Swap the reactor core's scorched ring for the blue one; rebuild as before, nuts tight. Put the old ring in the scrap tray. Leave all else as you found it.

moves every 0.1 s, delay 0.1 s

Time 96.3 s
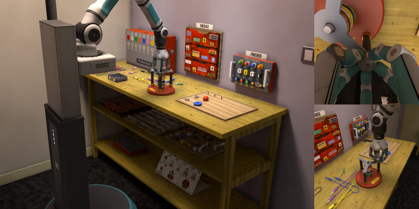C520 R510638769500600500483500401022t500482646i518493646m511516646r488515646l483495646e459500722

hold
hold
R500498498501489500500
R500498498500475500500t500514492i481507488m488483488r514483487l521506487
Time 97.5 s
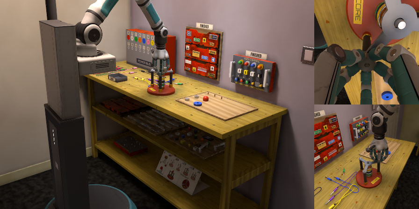C520 R510638769500600500595500469022t500482646i518494646m511516646r488515646l483495646e459500722

R500498499500446500500
R500498499500446500500r514485488l520505488
R500498499500446500500
R500498499500446500500
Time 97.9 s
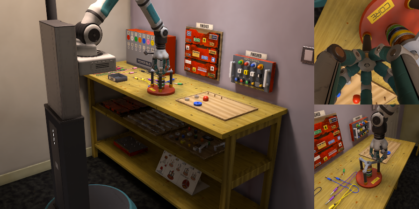C520 R510638769500600500589500546022t500482646i518494646m511516646r488515646l483495646e459500722

R500498500500447500500
R500498500500447500500
R500498500500446500500t500513493i483508490r515485489
R500498499500446500500
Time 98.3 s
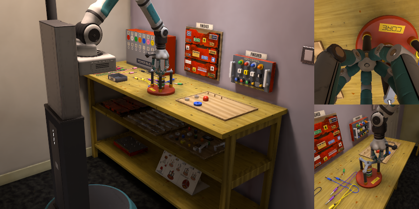C520 R510638769500600500530500595022t500482646i518494646m511515646r488515646l483494646e459500722

R500498499500446500500
R499498499500446500500
R499498499500446500500
R499498499500447500500
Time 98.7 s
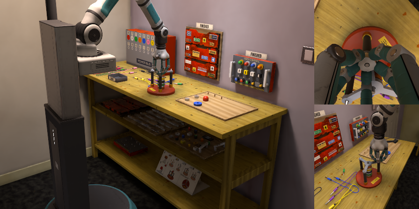C520 R510637769500600500453500588022t500482646i518494646m511515646r488515647l483494646e459500722

R499498499500447500500
R499498499500446500500
R499498499500446500500
R499498499500446500500
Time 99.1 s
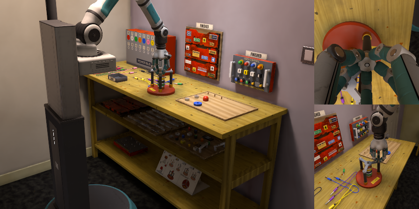C520 R510637769500600500404500529022t500482646i518494646m512515646r489515647l483494646e459500722

R499498498500447500500
R499498498500455500500
R499498498500465500500
R499498498500480500500
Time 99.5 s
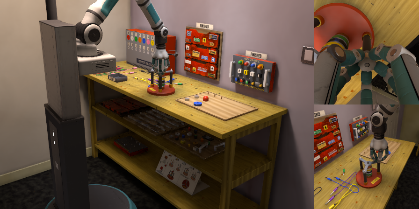C520 R510637769500600500408500460022t500482646i518494646m512515646r489515647l483494646e459500722

R499498498500492500500
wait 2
Rt500512493i485508491m491487491r513487490l517504490
Rt500505498i494503497m496494497r505495497l507502497
R500498498500502500500t500499500i500500501m500500501r500500501l499500500
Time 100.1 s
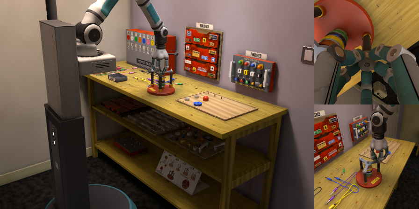C520 R510637769500600500414500448022t500482646i519494646m512515646r489515647l483494646e459500722

R500497498500504500500i501500500m500501500r500501500
R500498498501513500500r500500499
R500499499501525500500t500500499i501500499m500501499r500500499l500500499
R500499499500539500500t500498499i502500499m501502499r499501499l499499499
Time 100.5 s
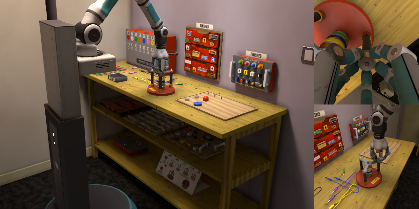C520 R510637769500600500408500461026t500480647i520492647m513517647r487517647l480494647e459499722

R499499499500549500500t500494499i506499499m504505499r496505499l494497499
R499499498500553500500t500494501m504506500l493497500
R500499498500553500500i503499500r498504500l495498500
R500499499500554500500i501500501m500501501
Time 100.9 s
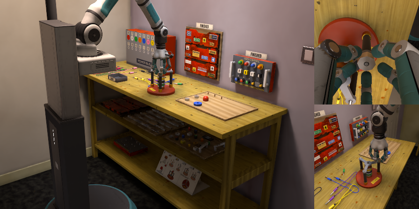C520 R510637769500600500405500530037t500474646i525492646m516522646r484521646l475492646e459499722

R500499499500554500500
R499499499500554500500
R499499498500553500500
R499499498500553500500
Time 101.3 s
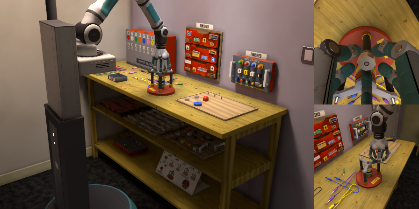C520 R510637769500600499454500589038t500473647i526492647m516522647r485522646l474491646e459500722

R500499498501554500500
R500499499501554500500
R500499499500554500500
R500499499500554500500
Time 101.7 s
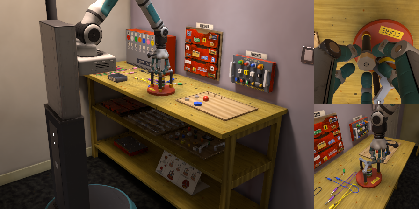C520 R510637769500600500531500595038t500473647i526492647m516522647r485522646l474491646e459499722

R500499498500553500500
R500499498500553500500
R500499499500554500500
R499499499500554500500
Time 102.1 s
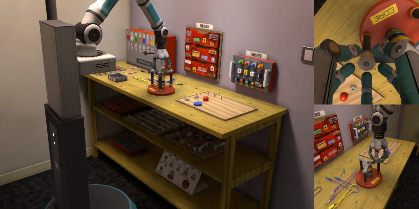C520 R510637769500600500589500545038t500473647i526492647m516522647r485522646l474491646e459499722

R499499498500554500500
R499499498501554500500
R500499499501553500500
R500499499500553500500
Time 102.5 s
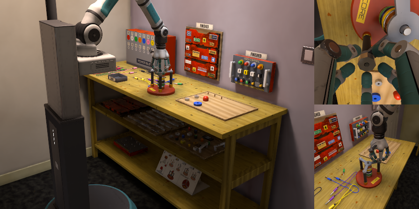C520 R510637769500600500595500468038t500473647i526492647m516522647r485522646l474491646e459499722

R500499498500554500500
R500499498500554500500
R500499499500554500500
R500499499500553500500
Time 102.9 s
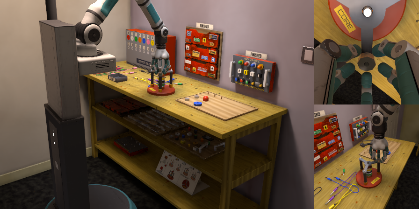C520 R510637769500600500544500410038t500473647i526492647m516522647r485522646l474491646e459499722

R499499499500553500500
R499499498500553500500
R499499498500547499500
R500499498500539499500
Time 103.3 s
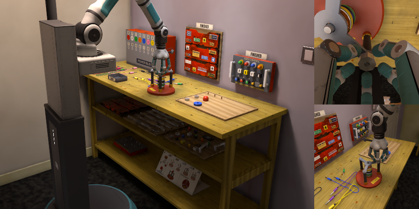C520 R510637769500600500469500405038t500473647i526492647m516522647r485522646l474491646e459499722

R500499499500524500500
R500499499500510500500
hold
hold
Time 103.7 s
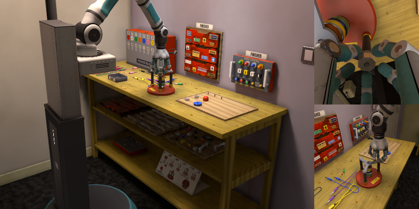C520 R510637769500600500442500419038t500473647i526492647m516522647r485522646l474491646e459499722

Rt500502500i499500500m500499500
Rt500505500i495501500m498496500r502497501l503501501
R500499499500499500500t500506500i495502500m497496500l504501501
R500500499500497500500t500506500i495502500m497496500r503496500l504501500
R499500499500487500500t500506500i494502500m497496500r503495500l506502500
